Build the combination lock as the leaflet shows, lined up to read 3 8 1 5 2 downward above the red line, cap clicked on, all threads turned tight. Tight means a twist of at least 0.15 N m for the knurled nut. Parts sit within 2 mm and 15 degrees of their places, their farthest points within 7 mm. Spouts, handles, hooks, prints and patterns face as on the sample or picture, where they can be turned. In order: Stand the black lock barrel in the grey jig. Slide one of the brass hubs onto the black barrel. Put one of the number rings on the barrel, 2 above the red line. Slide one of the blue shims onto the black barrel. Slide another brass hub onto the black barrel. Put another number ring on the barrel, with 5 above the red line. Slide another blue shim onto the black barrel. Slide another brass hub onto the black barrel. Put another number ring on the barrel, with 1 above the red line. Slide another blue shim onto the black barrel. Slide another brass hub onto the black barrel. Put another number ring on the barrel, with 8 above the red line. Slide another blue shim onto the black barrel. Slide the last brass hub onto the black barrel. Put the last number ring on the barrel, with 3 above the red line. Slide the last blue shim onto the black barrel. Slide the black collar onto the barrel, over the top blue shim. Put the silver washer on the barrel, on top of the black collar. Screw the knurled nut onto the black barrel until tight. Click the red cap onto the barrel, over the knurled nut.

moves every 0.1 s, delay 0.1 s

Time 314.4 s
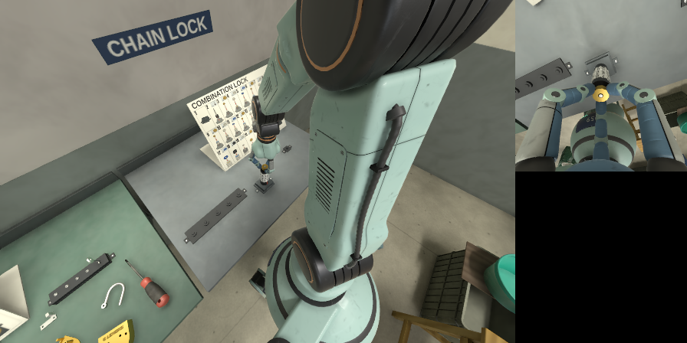C555 R507634350500600500594500467020t500481646i516509645m485509646e523510293

R500499500501550500500
R500499500501542499500
R500499500500533500500
R500499500500519500500
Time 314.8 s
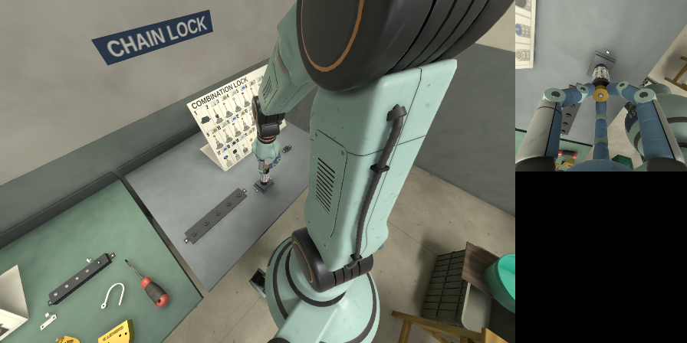C555 R507634350500600500557500418020t500481646i516509645m485509646e523510292

hold
hold
Ri491494496m510492494
hold
hold
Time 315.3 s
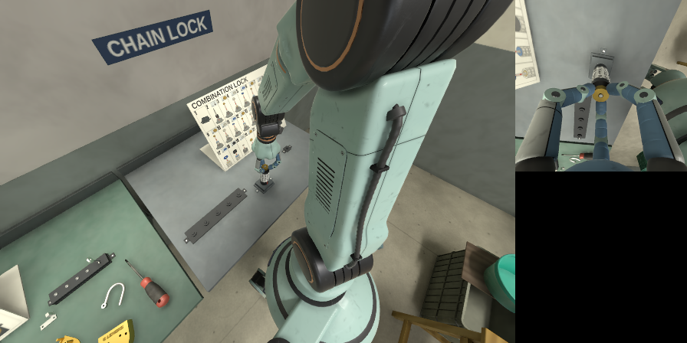C555 R507634350500600500543500410020t500481646i516508646m485508646e523510292

hold
R500498500
hold
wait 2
R500499500500498500500t500504499i495497498m505496498
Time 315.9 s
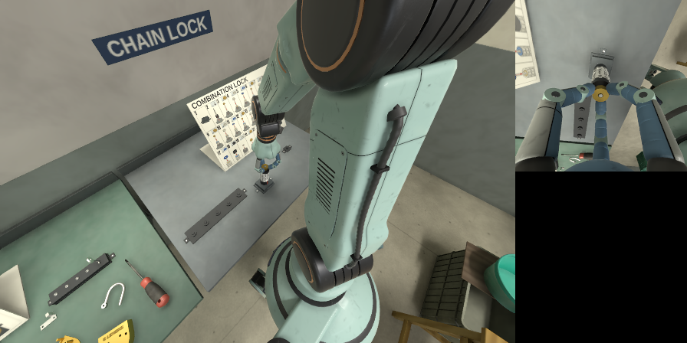C555 R507634350500600500543500410020t500481646i516508646m485508646e523510292

R500499500500494500500t500499500i499500500m501500500
R500499500500486500500t500498500i502501500m498501500
R500499500499476500500t500498500i502501500m498501500
R500500500499462500500
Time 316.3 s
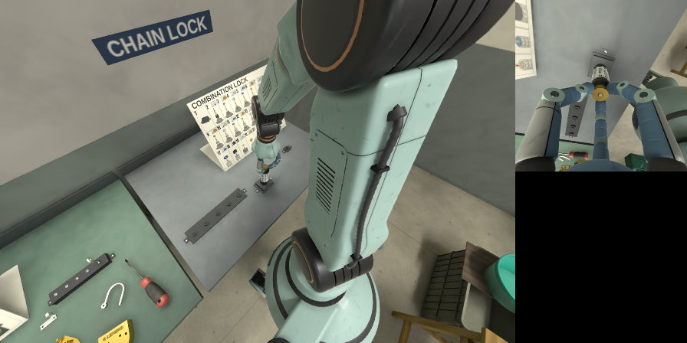C555 R507634350500600500557500418024t500479646i517509646m483509646e523510292

R500501500500450500500m499501500
R500500499500447501500
R500500499499445501500i501501500m498501500
R500500500499445500500
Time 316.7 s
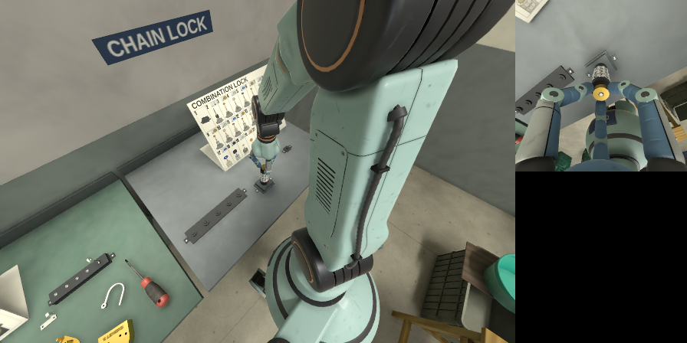C555 R507634350500600500597500478026t500478646i518510646m482510646e523509292

R500500501500446500500i501501500
R500500500500445500500i501500500
R500500500500445500500t500499500m499501500
R500500500499446500500i501501500
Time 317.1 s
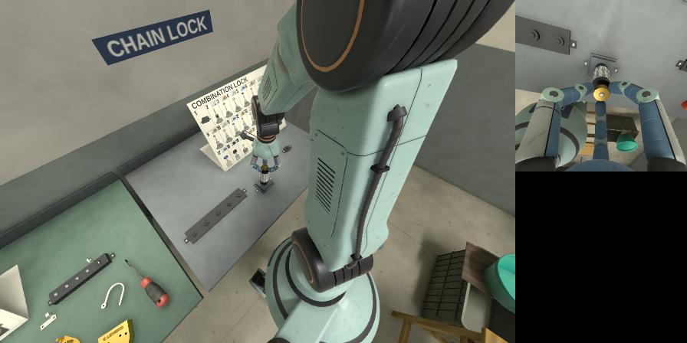C555 R507634350500600500582500557028t500478646i519511646m481510646e523509292

R500500500499446500500t500499500
R500500500499446501500
R500500500500445501500t500499500
R500500500500446500500
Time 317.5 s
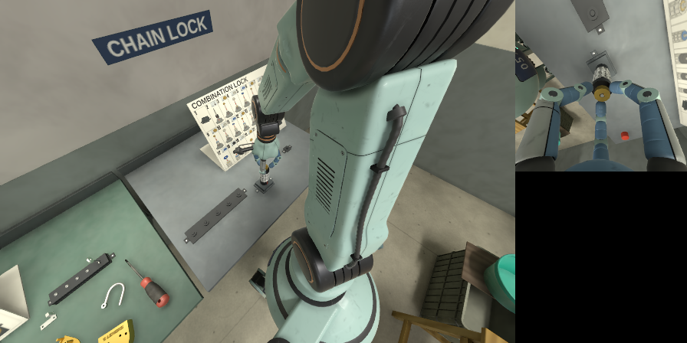C555 R507634350500600500503500600030t500477646i520511646m480511646e523509292

R500500500499446500500
R500500500499446500500
R500500500500446500500
R500500500500446500500
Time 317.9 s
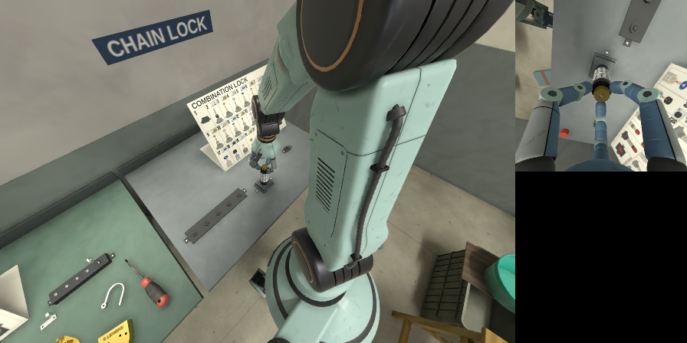C555 R507634350500600500429500570030t500477646i520512646m480511646e523509292

R500500500500446500500
R500500500499445500500
R500500500499446500500
R500500500500446500500
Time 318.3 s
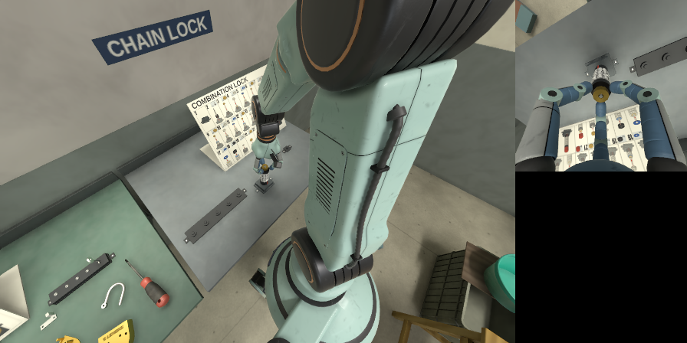C555 R507634350500600500400500495030t500477646i520512646m480511646e523510292

R500500500500446500500
R500500500499445500500
R500500500499444500500
R500500500500446501500
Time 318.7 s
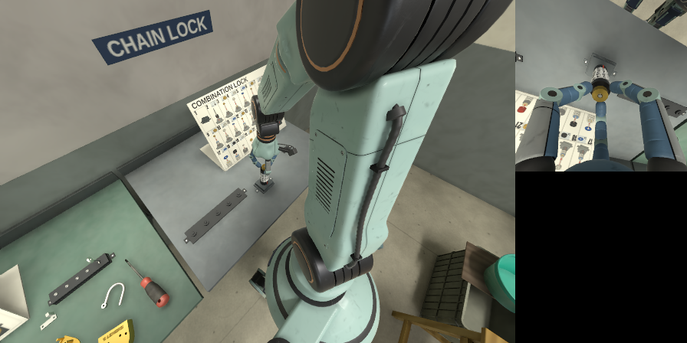C555 R507634350500600500436500423030t500477646i520512646m480511646e523510293

R500500500500448501500
R500500500500455500500
R500500500500465500500
R500500500500479500500
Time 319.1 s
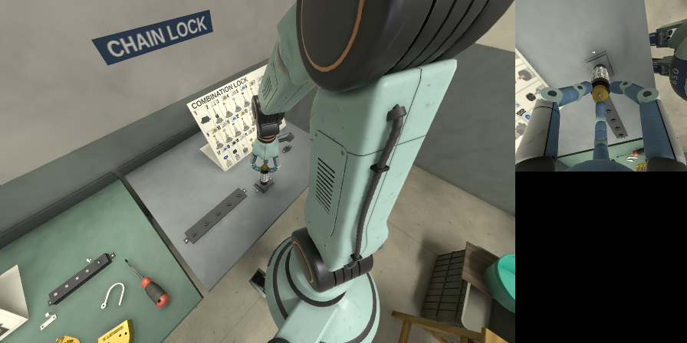C555 R507634350500600500492500400030t500477646i520512646m480511646e523510292

hold
hold
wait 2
R500501500
hold
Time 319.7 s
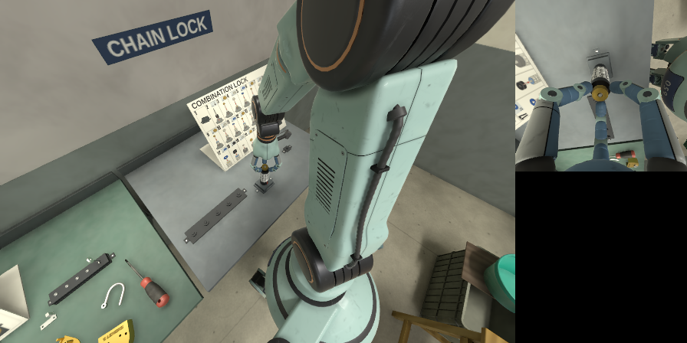C555 R507634350500600500504500400030t500477646i520512646m480511646e523510292

hold
hold
R500500500500509500500t500504500i496498500m504498500
R500500500500520500500
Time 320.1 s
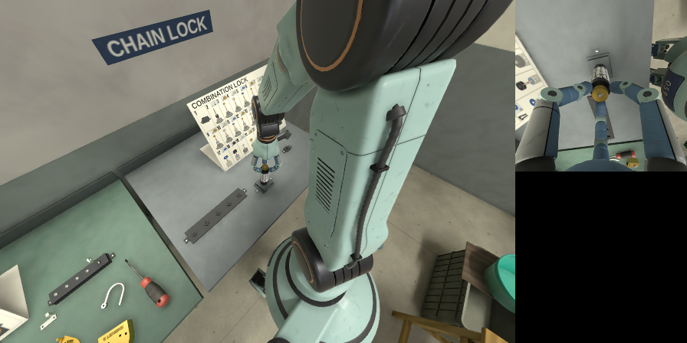C555 R507634350500600500499500400029t500477646i520511646m480511646e523510293

R500500500500534500500t500504500i496498500m504498500
R500500500500546500500t500504500i496498500m504498500
R500500500500550500500t500502499i497498498m503498498
R500500500500550500500t500505497i493496496m507496496
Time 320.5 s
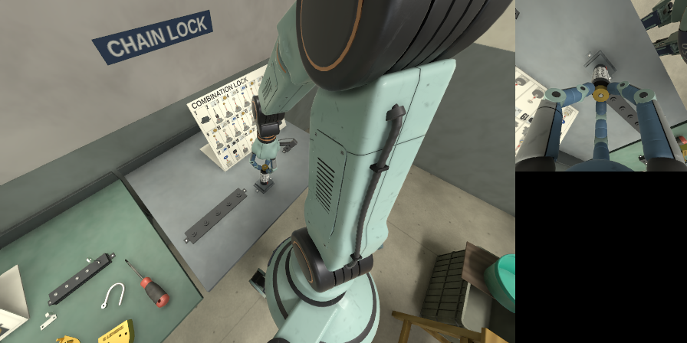C555 R507634350500600500441500419022t500481647i516509647m484509647e523510293

R500500500500552499500t500509495i489494493m511493493
R500500500500552499500t500509496i489494494
R500500500501552500500m510494495
R500499500501552500500i490495495
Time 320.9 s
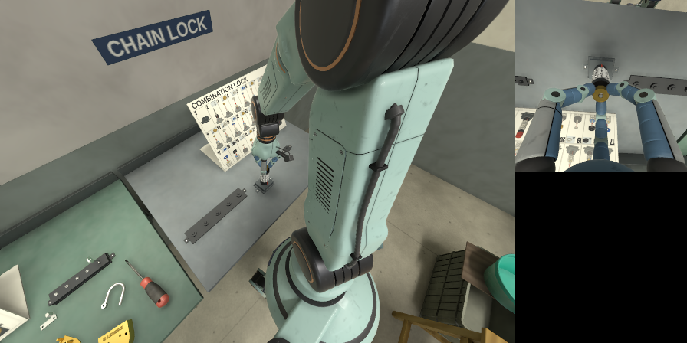C555 R507634350500600500403500475020t500481646i515508645m485509645e523510293

R500499500500552500500
R500499500500551500500
R500499500500552500500
R500499500500551500500
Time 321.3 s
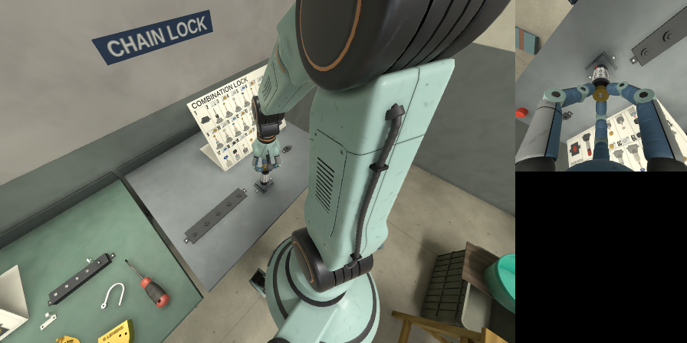C555 R507634350500600500419500559020t500481646i515508645m485509645e523510293

R500499500500552500500
R500499500500553500500
R500499500501552499500
R500499499501551499500m509493495
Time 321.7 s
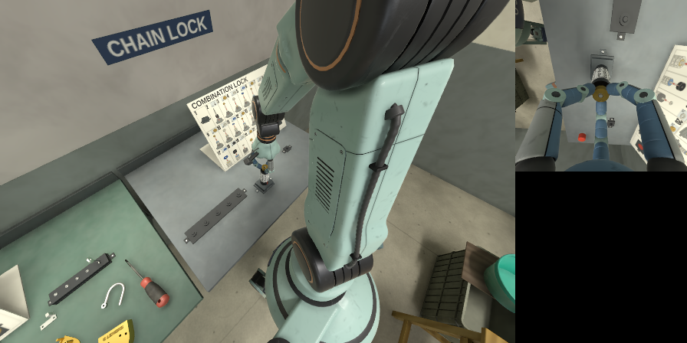C555 R507634350500600500475500597020t500481646i515508645m485509645e523510293

R500499499500552500500
R500499500500552500500
R500499500501551500500
R500499500501551500500
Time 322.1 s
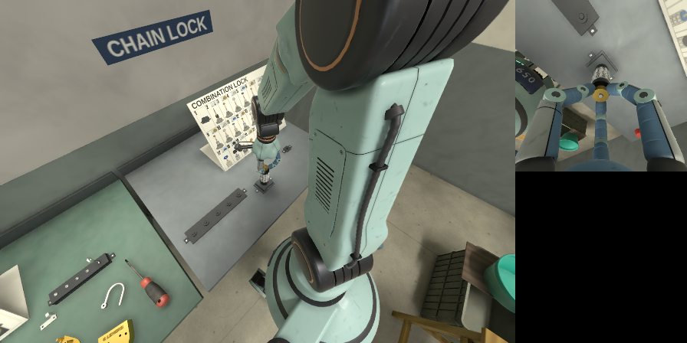C555 R507634350500600500550500586020t500481646i515509645m485509646e523510293

R500499500500552500500
R500499500500551500500
R500499500500552500500
R500499500501552500500
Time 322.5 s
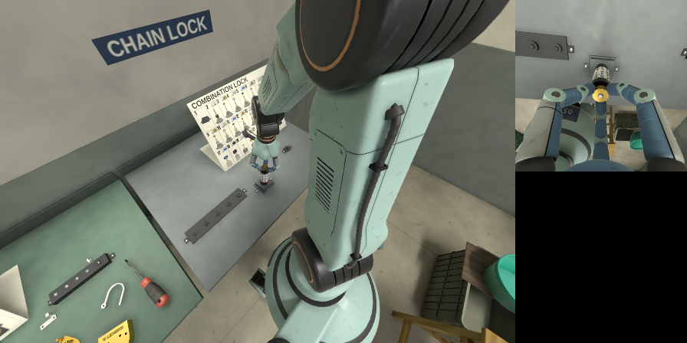C555 R507634350500600500599500516020t500481646i515509645m485509646e523510293

R500499500501551500500
R500499499500551500500
R500499500500551500500
R500499500500551499500
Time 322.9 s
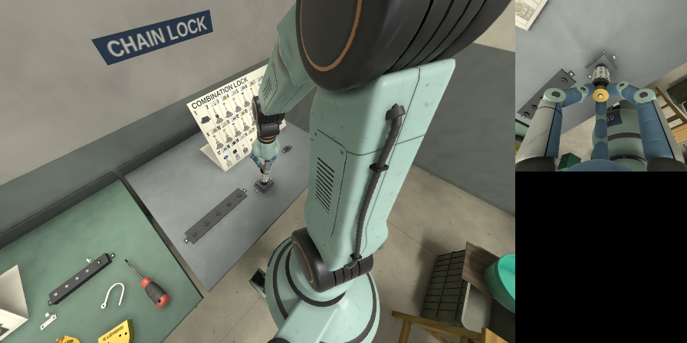C555 R507634350500600500581500442020t500481646i515509645m485509646e523510293

R500499500500543499500
R500499500500533500500
R500499500500518500500
R500499499500506500500
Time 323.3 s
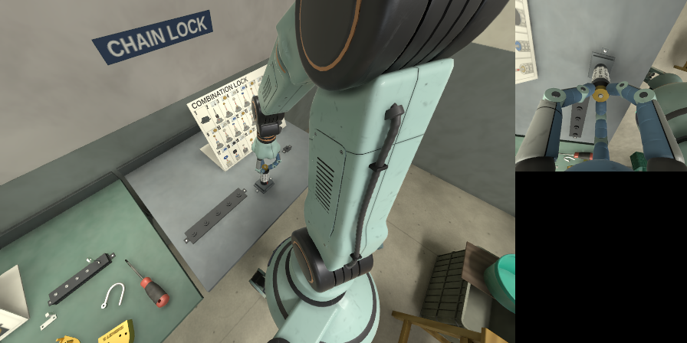C555 R507634350500600500544500410020t500481646i515509645m485509646e523510293

hold
R500499500
hold
hold
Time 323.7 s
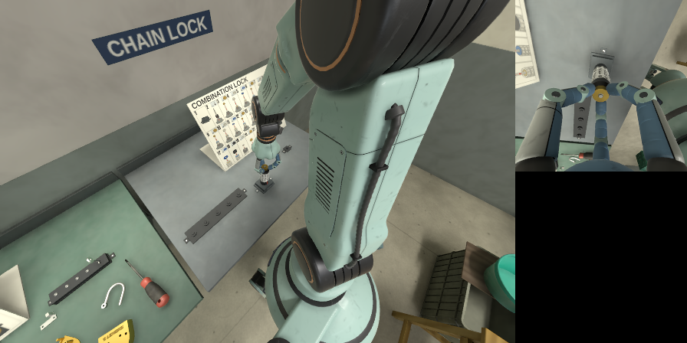C555 R507634350500600500543500410020t500481646i515509645m485508646e523510293

hold
R500498500
hold
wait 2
R500499500500498500500t500504498i495498498m504496498
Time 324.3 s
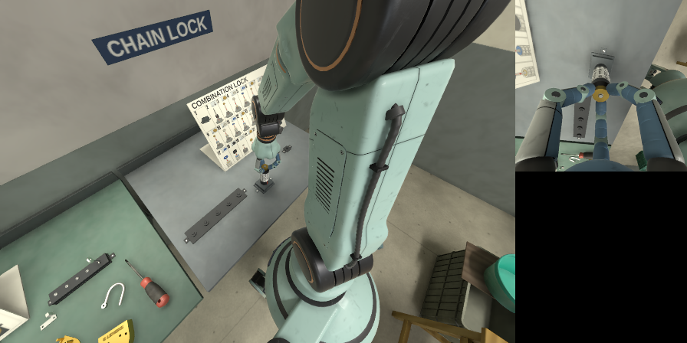C555 R507634350500600500543500410020t500481646i515509645m485508646e523510293

R500499500500494500500t500499500i499500500m501500500
R500499500500484500500t500498500i502501500m498501500
R500499500500473500500t500498500i502501500
R500500500500459500500
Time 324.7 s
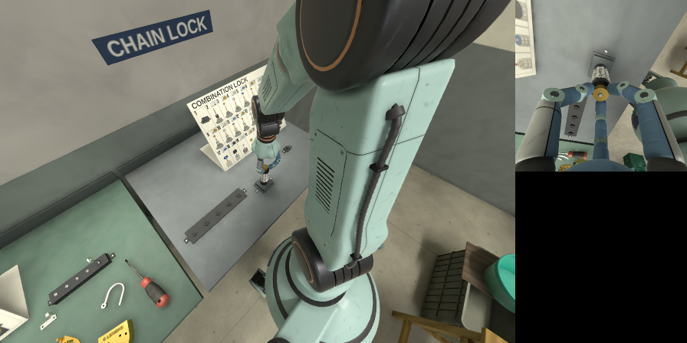C555 R507634350500600500559500419023t500479646i517510646m483509646e523510293

R500500500500448500500m499501500
R501500499499442500500
R501500499499442500500
R500501500500441501500
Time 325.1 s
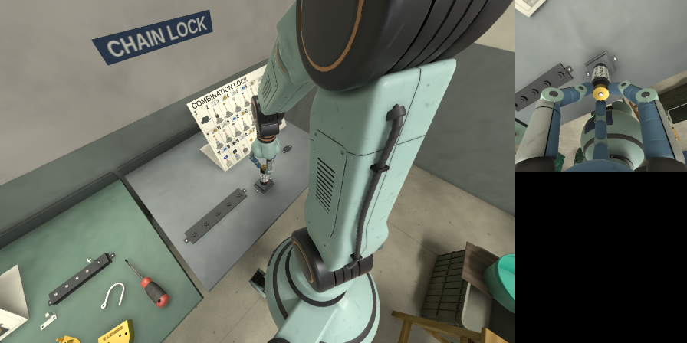C555 R507634350500600500600500495026t500479646i518510646m482510646e523510293

R500501500500442501500
R500500500499441500500
R500500500499442500500
R500500500500440500500
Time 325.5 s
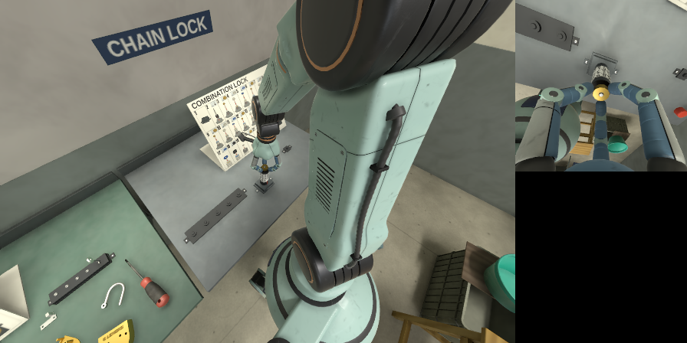C555 R507634350500600500567500574026t500479646i518510646m482510646e523510293

R500500500500441500500
R500500500499442500500
R500500500499441500500
R500500500499440500500
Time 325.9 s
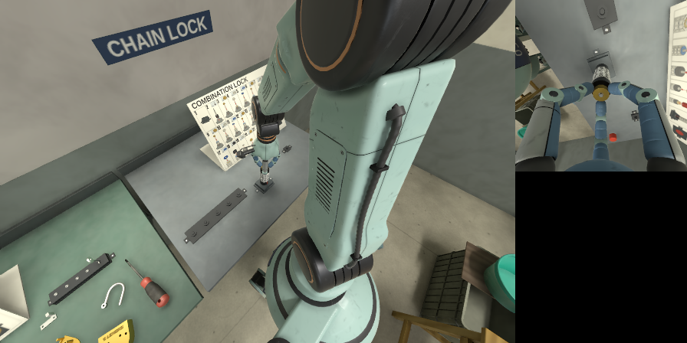C555 R507634350500600500484500599026t500479646i518511646m482510646e523510293

R500500500500442500500
R500500500500441501500
R500500500499442500500
R500500500499442500500
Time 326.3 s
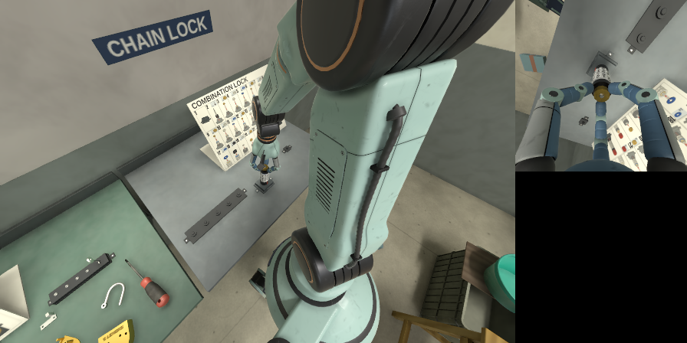C555 R507634350500600500420500559026t500479646i518510646m482510646e523510293

R499500500499443500500
R500500500500452500500
R500500500500462500500
R500500500500478500500
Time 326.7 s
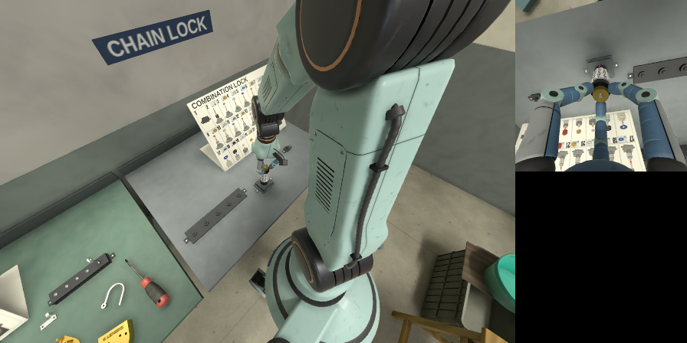C555 R507634350500600500402500480026t500479646i518510646m482510646e523510293

R500500500
hold
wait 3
R500501500
hold
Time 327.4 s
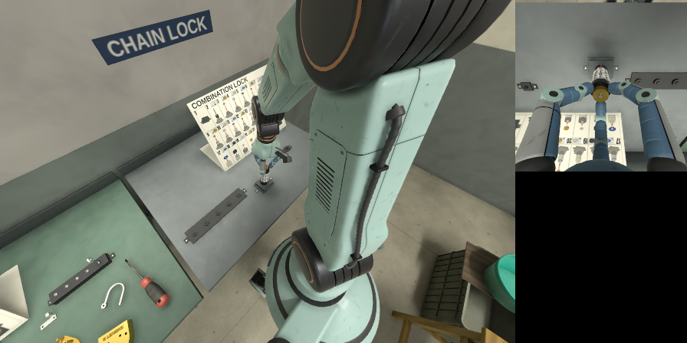C555 R507634350500600500403500474026t500479646i518510646m482510646e523510293

hold
hold
R500500500500509500500t500503501i497498501m503499501
R500500500500520500500
